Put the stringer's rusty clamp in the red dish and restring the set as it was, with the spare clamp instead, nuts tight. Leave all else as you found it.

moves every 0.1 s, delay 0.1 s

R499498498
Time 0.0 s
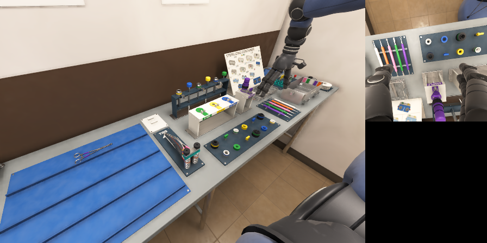C539 R618588425500600500409500459153t500408677i515590678m485590678e645475320 E476539

E508501
E528503
E557507
E588511
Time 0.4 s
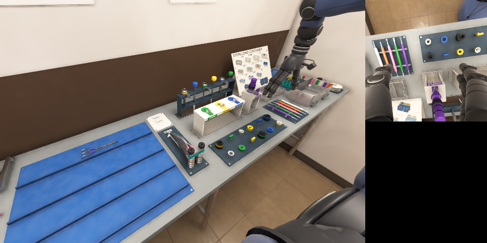C540 R638588412500600499405500468153t500408677i515590678m485590678e654475305 E482540

E616514
E638516
E652518
E656519
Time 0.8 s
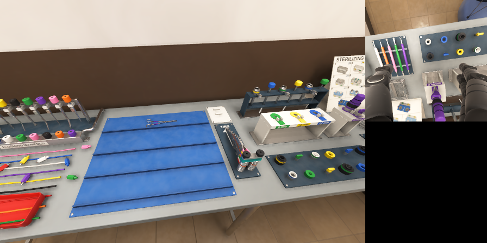C543 R707587329500600499401500515153t500408677i515590678m485590678e672474226 E509543

E650518
E634516
E611513
E581510
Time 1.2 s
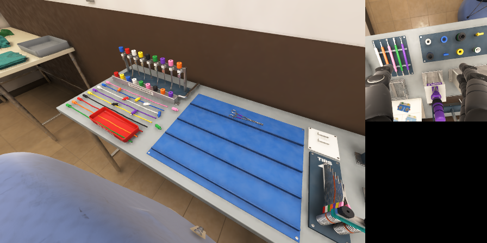C547 R726585186499600500430500572153t500408677i515590678m485590678e637472124 E546547

E548506
R499498500
hold
hold
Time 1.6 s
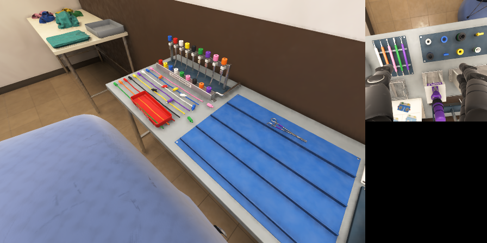C549 R712585138499600500448500585153t500408677i515590678m485590678e611471098 E559549

hold
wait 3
B496505500
B489514500
B481523500
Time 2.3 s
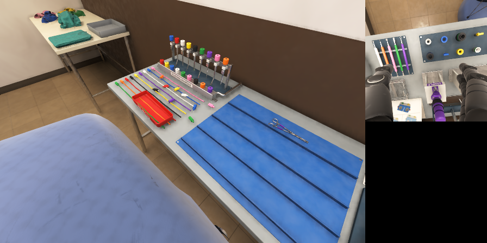C549 R711586137499600500448499585153t500408677i515590678m485590678e607471098 E559549

B474530500
B468537500
B463543499
B461547499
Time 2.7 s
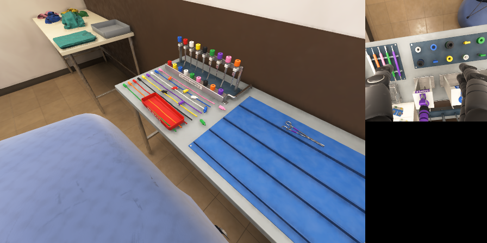C549 R710584137499600500448500585153t500408677i515590678m485590678e609471097 E559549

B460548500
B460547500
B462544499
B466540499
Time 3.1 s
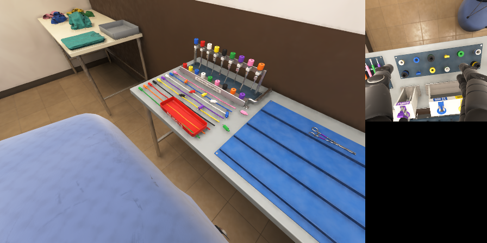C549 R711584137499600500448500585153t500408677i515590678m485590678e608471098 E559549

B472534500
B478526500
B485517499
B493508500
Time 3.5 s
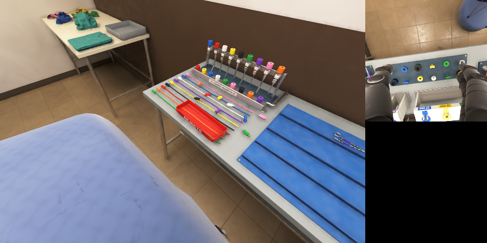C549 R712584136500600500448500585153t500408677i515590678m485590678e612472097 E559549

hold
hold
hold
hold
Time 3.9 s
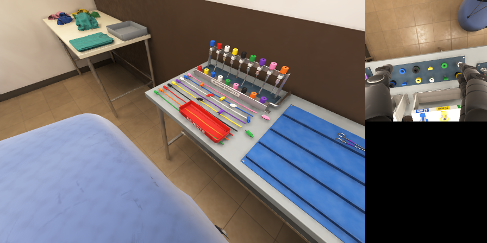C549 R711586137499600500448500585153t500408677i515590678m485590678e610472097 E559549

hold
hold
hold
E499500
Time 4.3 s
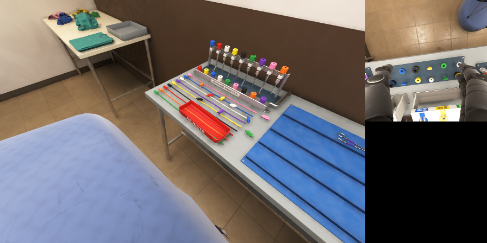C549 R711584137500600500448500585153t500408677i515590678m485590678e610471097 E559549

E488499
E465498
E434496
E402493
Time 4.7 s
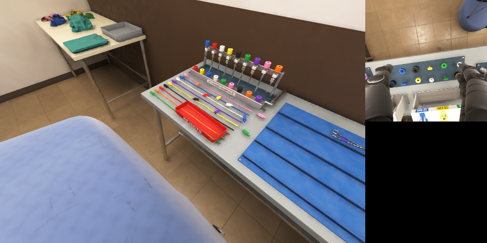C549 R718585155499600500441500581153t500408677i515590678m485590678e621471107 E554549

R498498500 E375492
E358491
E351490
E355490
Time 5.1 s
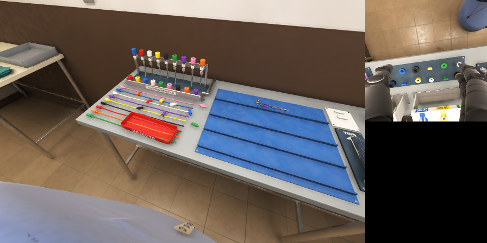C547 R729585259500600500411500546153t500408677i515590678m485590678e663472173 E528547

E369491
E393493
E426495
hold
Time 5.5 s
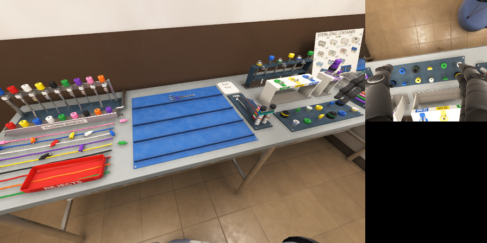C545 R673586381500600499401500488153t500408677i515590678m485590678e667473273 E494545

hold
hold
hold
hold
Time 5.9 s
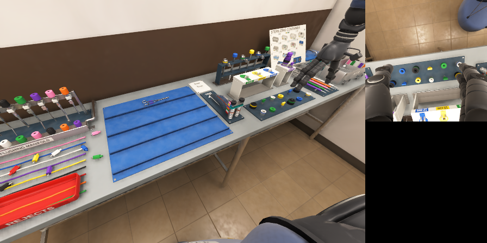C544 R650586403500600499403500475153t500408677i515590678m485590678e659473295 E486544

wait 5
R500498498
hold
R500498498501500501500
R501498497501501501500
hold
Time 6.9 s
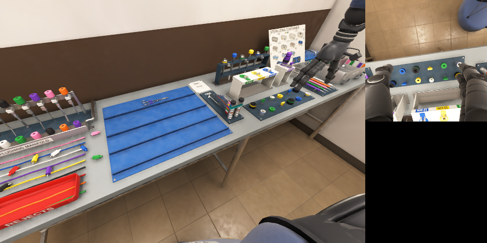C544 R650586403499600500403499475153t500408677i515590678m485590678e660474294 E486544

R501498497501500501500
R501498497501500501500
R502498496501501501500
R502498496501501501500
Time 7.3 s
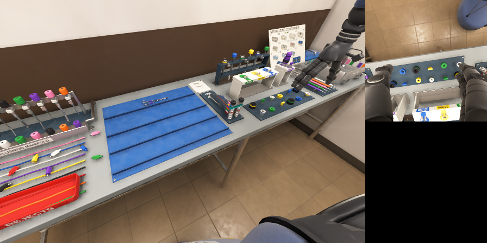C544 R651586402498600501403498475153t500408677i515590678m485590678e661475293 E486544

R502499496501501502500
R502499496501501502500
R502499496501501502500
R501499496e505505496
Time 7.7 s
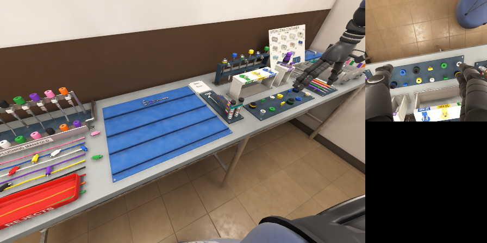C544 R652586401495600502403496477153t500408677i515590678m485590678e664477290 E486544

R502500495501500502500e505505496
R502499495502501502500e506506494
R502499495502501502500e508509494
R502500495501501502500e508510495
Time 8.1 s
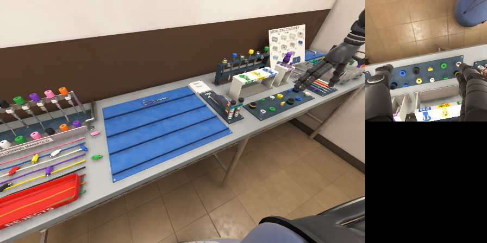C544 R653587400492600505403493478153t500408677i515590678m485590678e667479285 E486544

R501501496501501503500e508511495
R501501496502501503500e509511494
R501500495502500503500
R500501494502500503500
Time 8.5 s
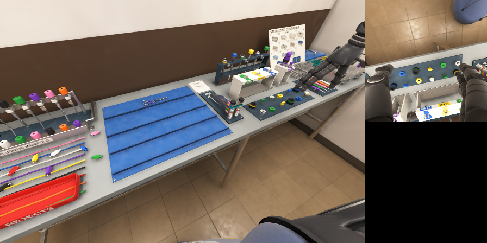C544 R654588399488599507403490479153t500408677i515590678m485590678e670482282 E486544

R500502495502501503500
R500502496502501503500
R499502497502500504500
R499502496502500504500
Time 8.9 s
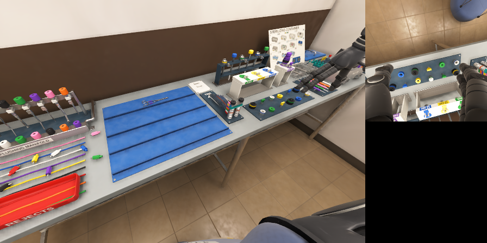C544 R655589397483598510403485480153t500408677i515590678m485590678e675488277 E486544

R498502496502501504500
R497502497502501504500
R496503497502500504500
R496504497502500504500e509518496
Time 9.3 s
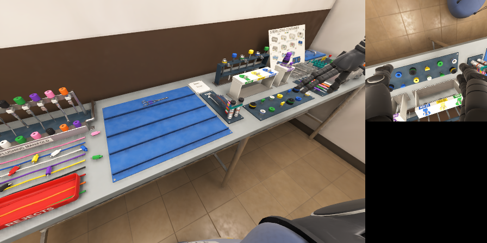C544 R654591396477597513404480480153t500408677i515590678m485590678e677492274 E486544

R495504497502500504500e509519497
R494503498502499504500e509519496
R493504499502499504500e509519497
R492504500502500505500e509520497
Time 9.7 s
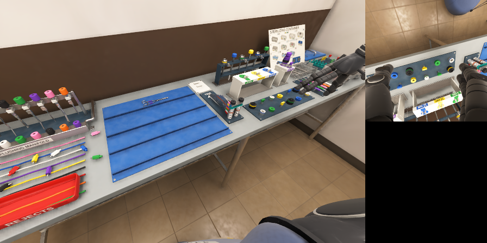C544 R652593396471594516406475479153t500408677i515590678m485590678e681499271 E486544

R491504500502500505500e508520497
R490503500503499505500e508521496
R490503501503499505500e508522498
R488503502503499505500e507521500
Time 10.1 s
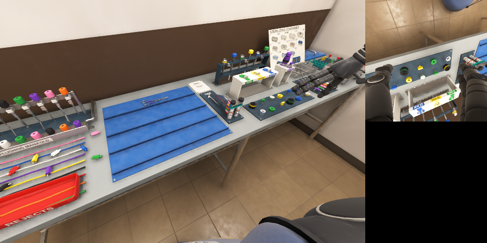C544 R648596397463591519408468477153t500408677i515590678m485590678e685509268 E486544

R487503502502498504500e506520501
R486503502502498504500e506521502
R485502503503498505500e506522501
R483502504503498506500e505521503
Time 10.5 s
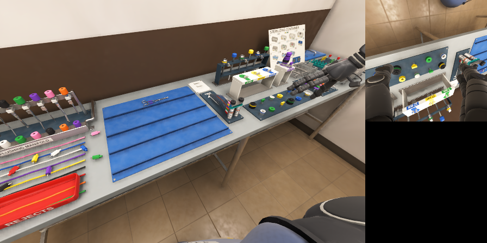C544 R642598398456587521411462473153t500408677i515590678m485590678e688517268 E486544

R482501504503498505500e505522503
R482500505503498505500e504522505
R480500506503498505500e503521506
R479499506503498505500e503521506
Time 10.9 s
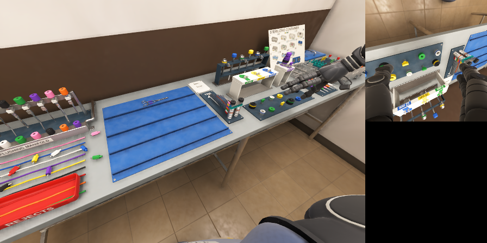C544 R635599400450583523415457469153t500408677i515590678m485590678e690524269 E486544

R478499506503497505500e503522507
R477497507503497505500e502519508
R476497507503496505500e501518510
R475496506503496505500e500519511
